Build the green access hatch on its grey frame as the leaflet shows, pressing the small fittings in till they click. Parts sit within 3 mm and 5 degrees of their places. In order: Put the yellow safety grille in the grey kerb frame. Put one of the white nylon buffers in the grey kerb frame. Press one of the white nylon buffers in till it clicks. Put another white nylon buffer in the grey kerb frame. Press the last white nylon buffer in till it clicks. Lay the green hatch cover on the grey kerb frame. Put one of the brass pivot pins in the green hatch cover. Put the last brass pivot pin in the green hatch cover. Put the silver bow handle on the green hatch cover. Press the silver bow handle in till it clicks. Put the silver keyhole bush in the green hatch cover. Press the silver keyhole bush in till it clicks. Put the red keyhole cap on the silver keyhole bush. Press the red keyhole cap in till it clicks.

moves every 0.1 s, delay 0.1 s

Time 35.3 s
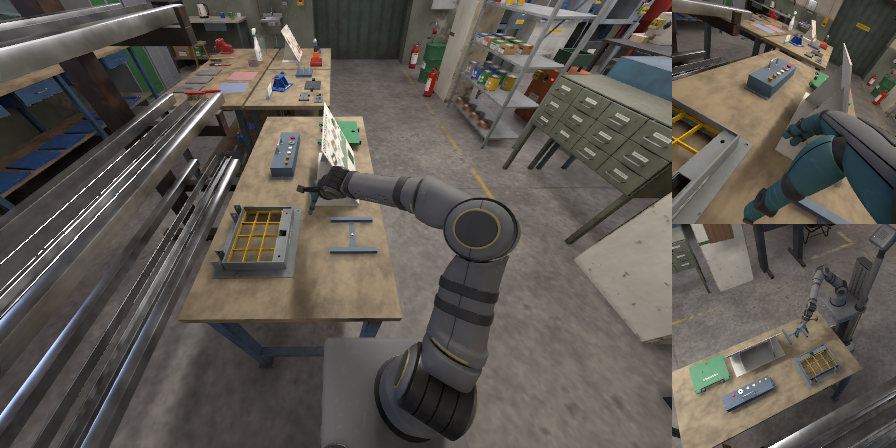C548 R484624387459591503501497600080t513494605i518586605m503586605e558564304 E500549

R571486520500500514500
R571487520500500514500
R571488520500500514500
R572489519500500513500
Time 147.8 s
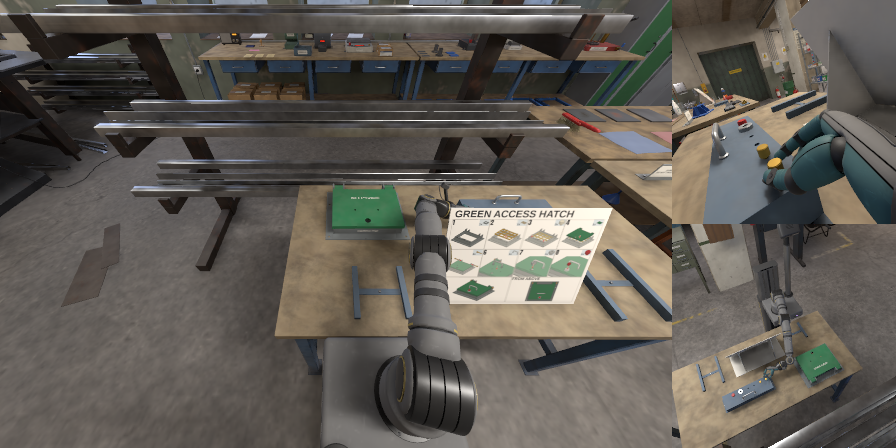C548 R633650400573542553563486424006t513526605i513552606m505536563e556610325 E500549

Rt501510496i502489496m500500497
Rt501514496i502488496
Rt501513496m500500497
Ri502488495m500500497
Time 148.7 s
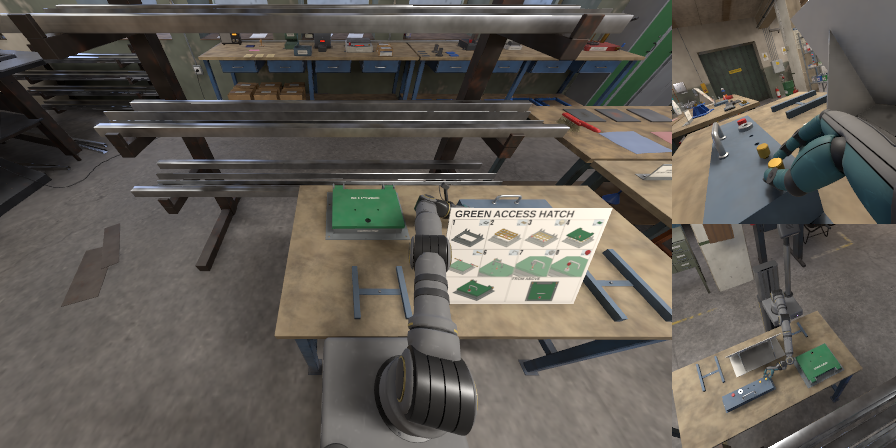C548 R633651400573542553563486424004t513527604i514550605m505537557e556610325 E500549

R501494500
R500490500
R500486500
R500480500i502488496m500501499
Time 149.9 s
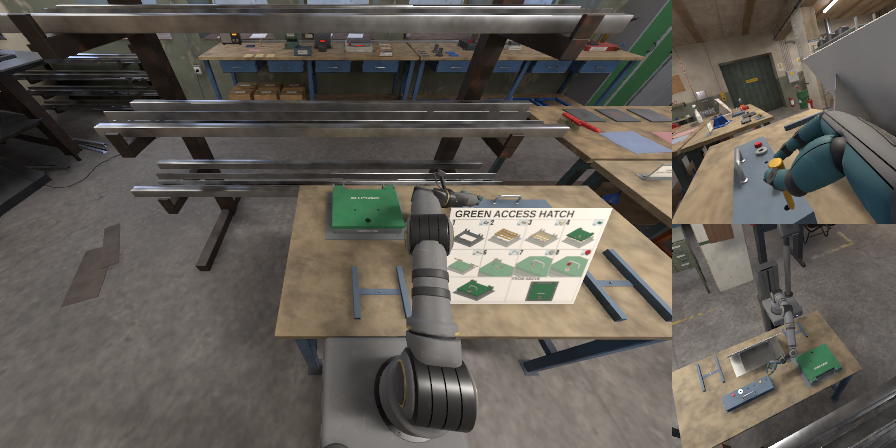C548 R623632400571538559569477432004t512527604i513550605m505538553e549590323 E500549

R441497496493483485500e457479491
R441499497493482485500e459485491
R441500497493483485500
R442500497493482485500
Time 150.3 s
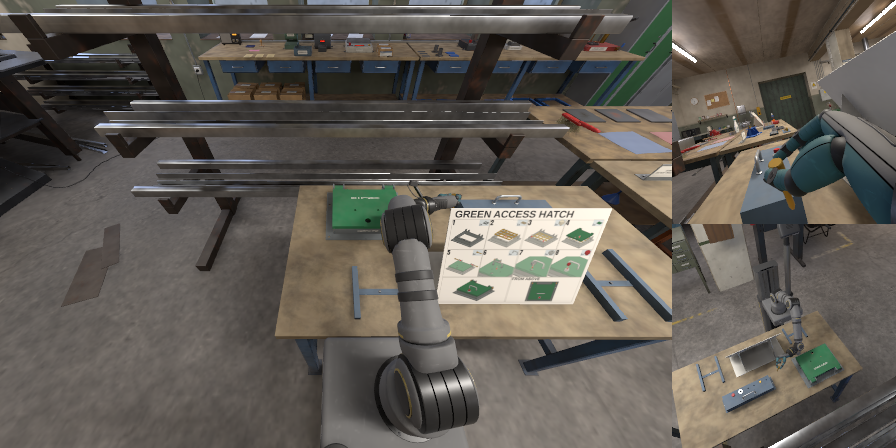C548 R603631399564532570576460449004t512527604i513550605m505538553e535582320 E500549

R442501497492483485500
R441501497493482485500
R441501498493482485500
R442502498493482485500
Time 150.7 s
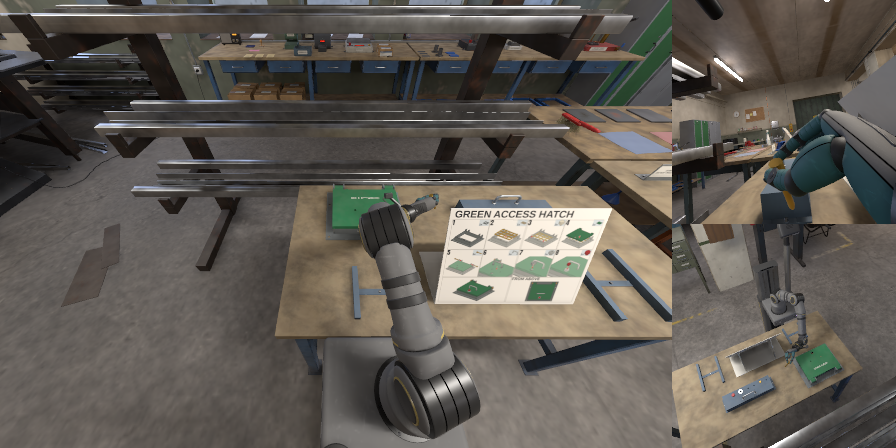C548 R583631399554528580576443469004t512527604i513550605m505538553e524579317 E500549

R442502498493482485500
R442502497493482485500
R441502498493482485500
R442502498493482485500
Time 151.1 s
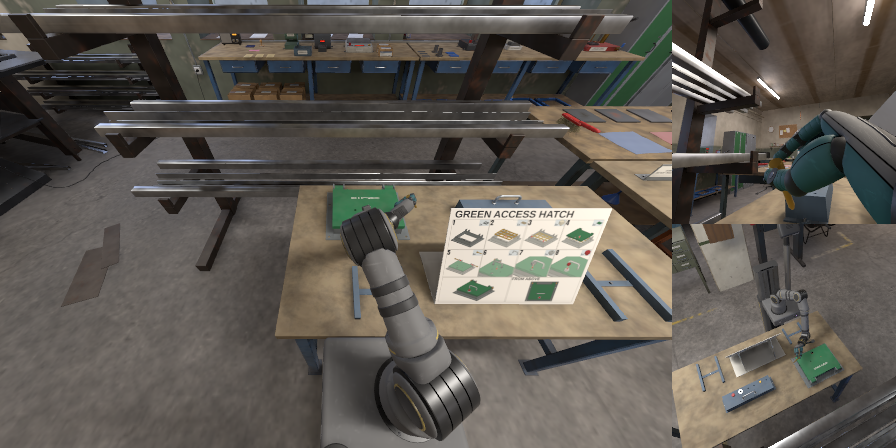C548 R563632398541527587569428490004t512527604i513550605m505538553e516578313 E500549

R442503498493482485500
R442503498493482485500
R442503498493482485500t503513496m500500499
R442502498493482485500
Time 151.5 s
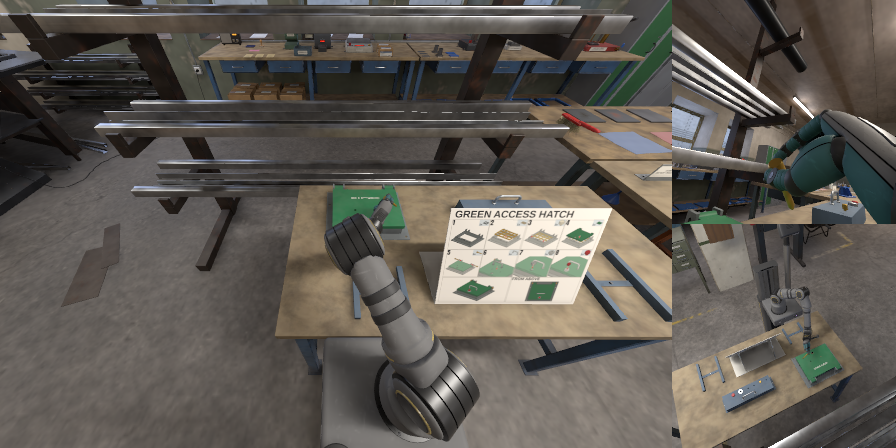C548 R543633398527529592556417509004t512527604i513550605m505538553e509578309 E500549

R442502498493482485500e482500485
R442503498493482485500
R442503498493482485500
R442503499493482485500
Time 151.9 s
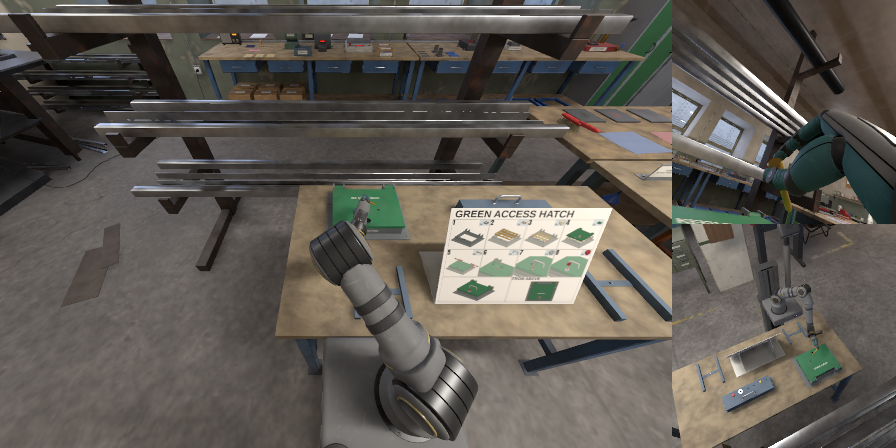C548 R523634398513533594537411526005t514527604i513550605m506538552e504578304 E500549

R442502499493482485500
R442502499493482485500
R442502499493482485500
R442503499492482485500t500513496
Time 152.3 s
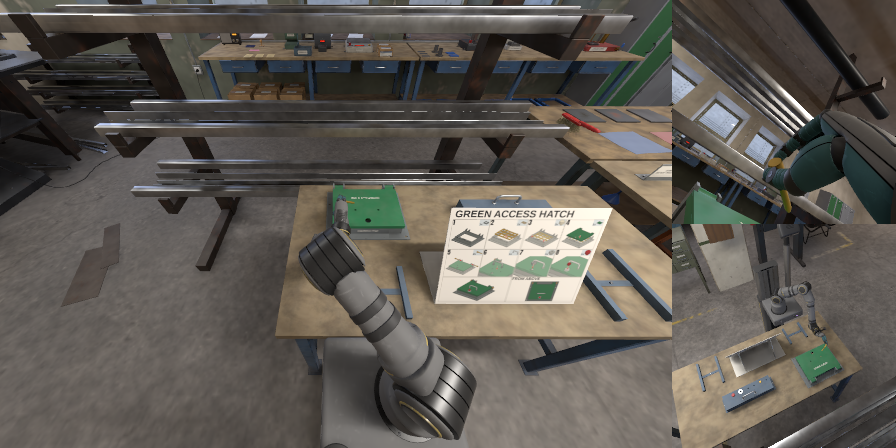C548 R503635397501539592515409539005t514527604i513550605m506538552e500577300 E500549

R442503499492481485500
R442502499492481485500e493497489
R442502499493481485500
R442502498493482485500
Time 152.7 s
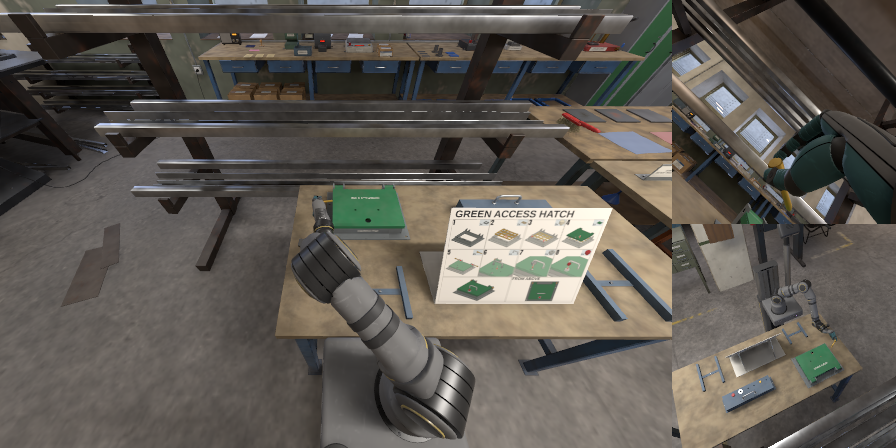C548 R483636397490548587490412547005t513527604i513550605m506538552e498576296 E500549

R442503499493482485500
R441503499492482485500
R441502499492482485500
R441502499492482485500
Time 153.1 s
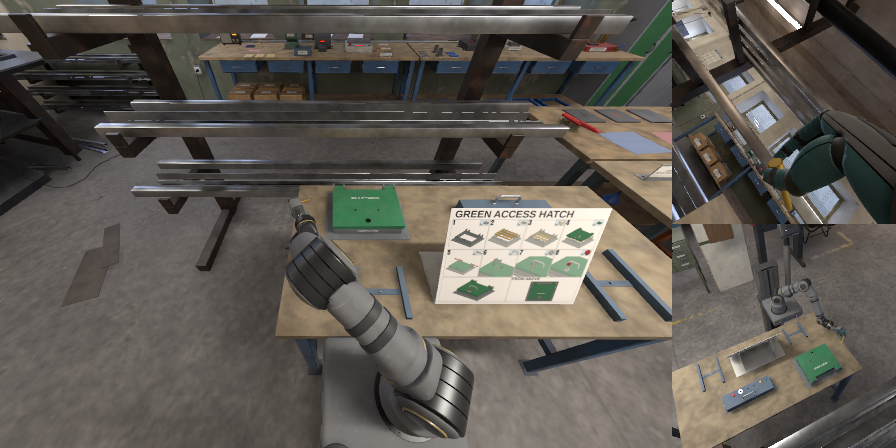C548 R462638397482558580465420550005t513527604i513550605m506538552e496576294 E500549

R441502499493482485500
R442503500493481485500
R443503500493482486500
R451502500493484488500
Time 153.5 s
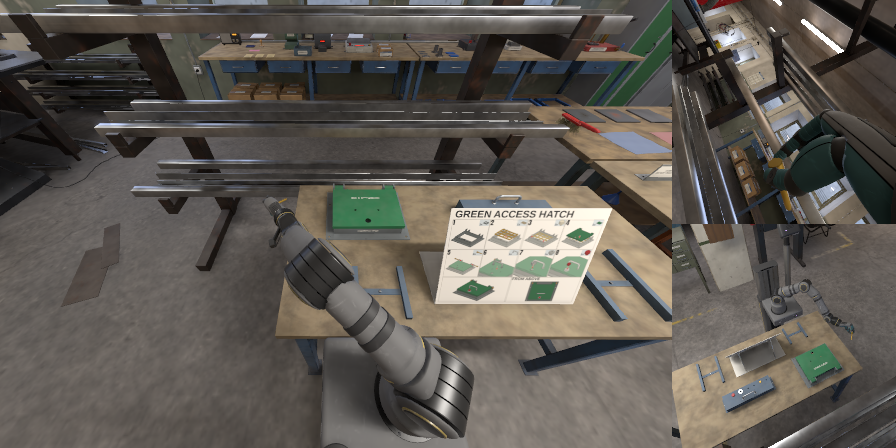C548 R442639396477568570442433546005t513527604i513550605m506538552e495577295 E500549

R460501500494488490500
R476500500497492494500
R489499500498496497500
hold
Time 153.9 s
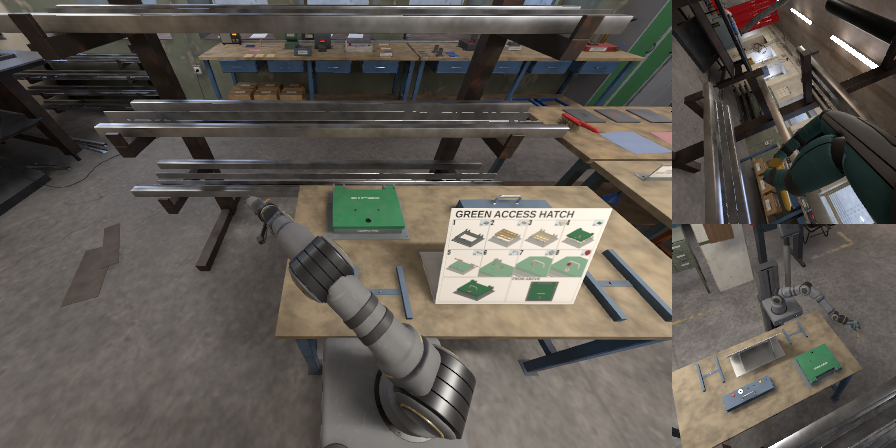C548 R429641396476574563429442541005t513527604i513550605m506538552e496581298 E500549

hold
hold
hold
B496498500
B487491500
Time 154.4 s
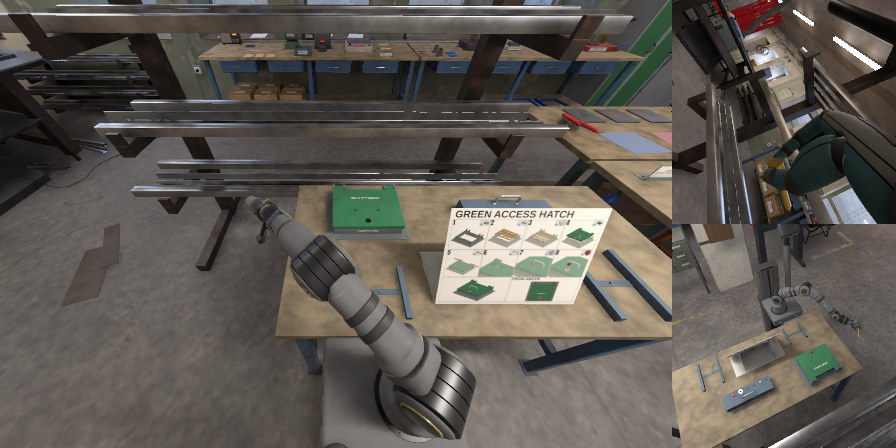C548 R429640396476574562429443541005t513527604i513550605m506538552e496581299 E500549

B476484499
B472481499
B477484500
B488493500
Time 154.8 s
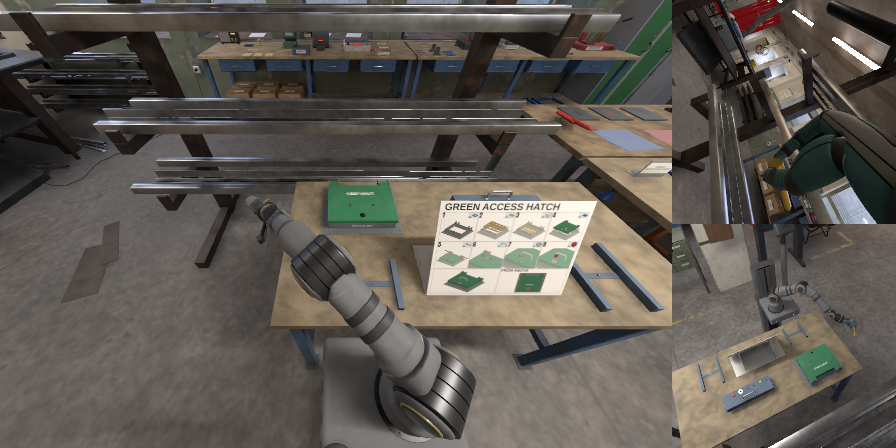C548 R429640396476574562429443541005t513527604i513550605m506538552e496581299 E500549

B497504500
B501516500
R499501501 B501527500
B500538500
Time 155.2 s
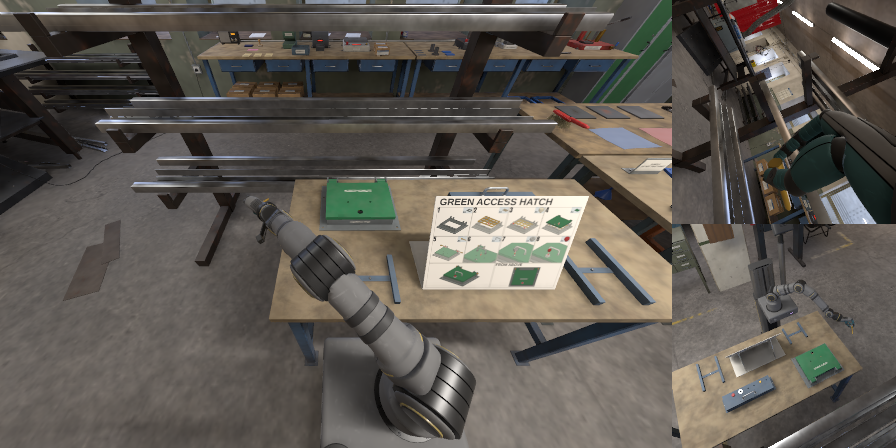C548 R429640396476574562429443541005t513527604i513550605m506538552e495581299 E500549

B500547500
B500555499
B500560499
B500564500
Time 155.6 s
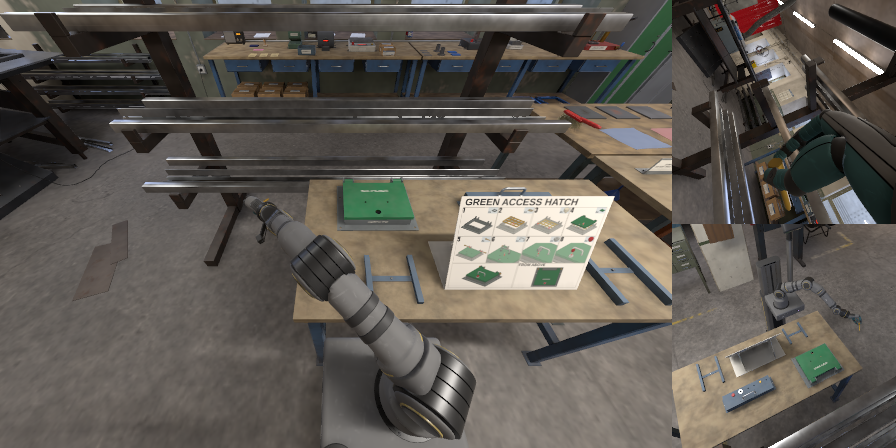C548 R429640396476574562429443541005t513527604i513550605m506538552e496581299 E500549

B500567500
B500567499
B500564499
B500560500
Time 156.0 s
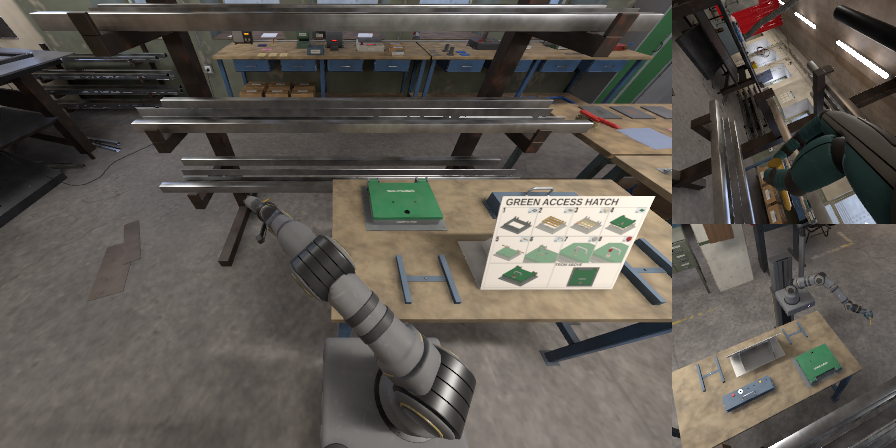C548 R429641396476575562429443541005t513527604i513550605m506538552e496581299 E500549

B500554500
B500546500
B500537500
B500527500
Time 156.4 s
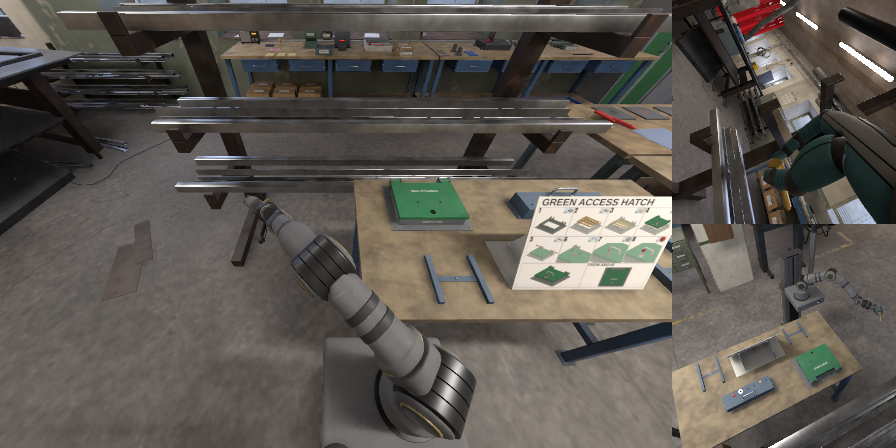C548 R429641396476575562429443541005t513527604i513550605m506538552e497581299 E500549

B500516500
B500506498
B500503493
B500506484
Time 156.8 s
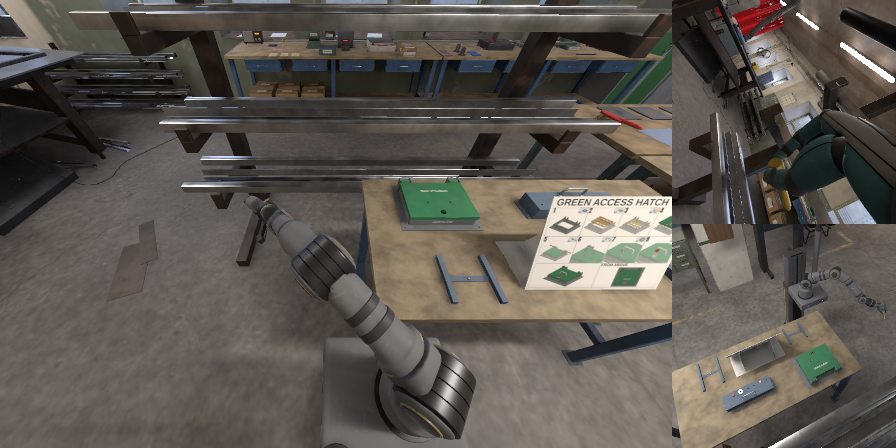C548 R430640396476575562429443541005t513527604i513550605m506538552e497581299 E500549

B501512475
B501517466
B501520457
B501524449
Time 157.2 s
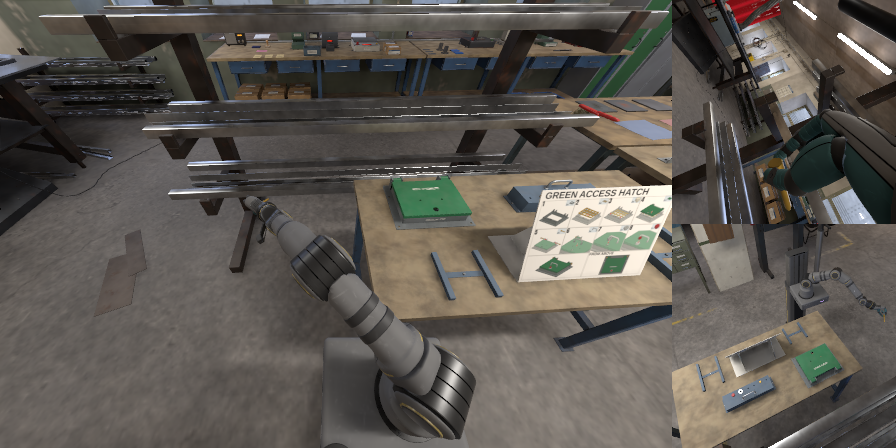C548 R429640396476574562429443541005t513527604i513550605m506538552e496581299 E500549

B501527442
B501530435
B502533430
B503535425
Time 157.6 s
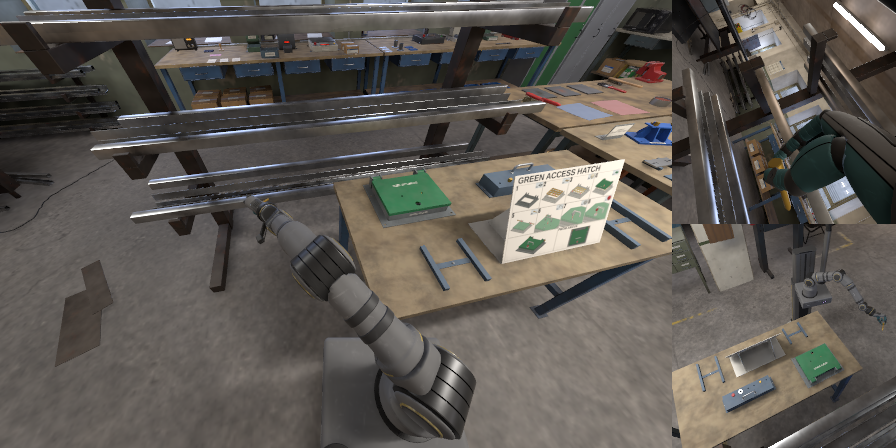C548 R429640396476574562429443541005t513527604i513550605m506538552e496581299 E500549

B503537422
B503538420
B503538418
B503538418
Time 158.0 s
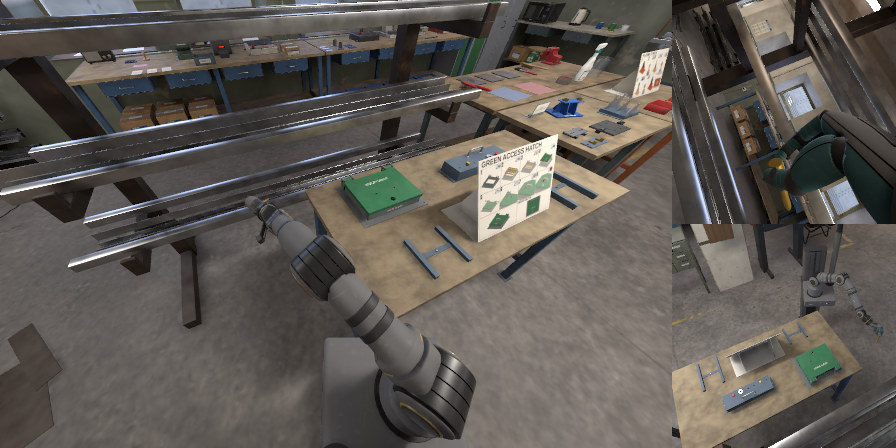C548 R429640396476574562429443541005t513527604i513550605m506538552e496581299 E500549

B502538419
B502537422
B503536425
B503534429
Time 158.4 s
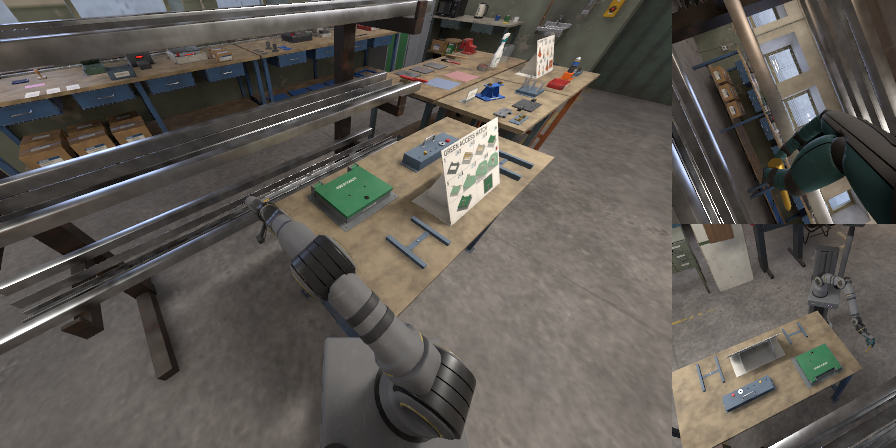C548 R429640396476574562429443541005t513527604i513550605m506538552e496581299 E500549

B502531434
B501527441
B501524448
B501521456
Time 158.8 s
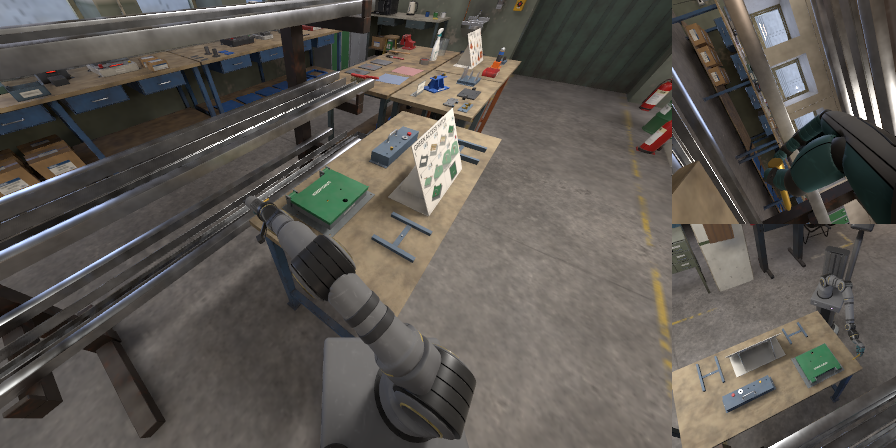C548 R429641396476575562429443541004t513527604i513550605m506538552e497581299 E500549

B501517464
B500512473
B500508483
B500504492
